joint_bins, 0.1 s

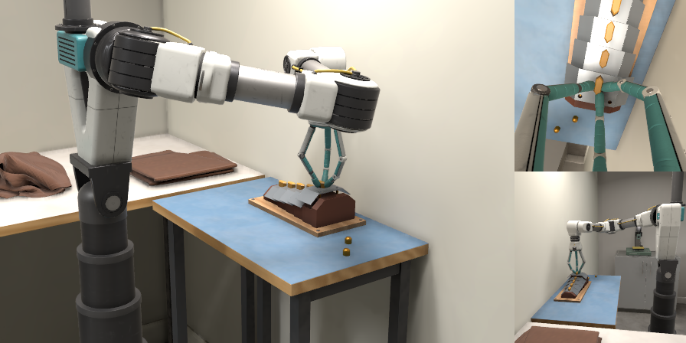R joints 77 31 -82 108 80 -94 90, 544 -58 950, -1 0 -100, 97 -25 -1, 8, tips 0 -15 199, 7 3 198, -8 3 197. Torso joints 411. Camera -468 -1450 1486, 49 83 -28, 86 -51 -1

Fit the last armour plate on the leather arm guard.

127 128 127 128 127 129 128 0 128 128 128 128 128 128 128 128 128 128
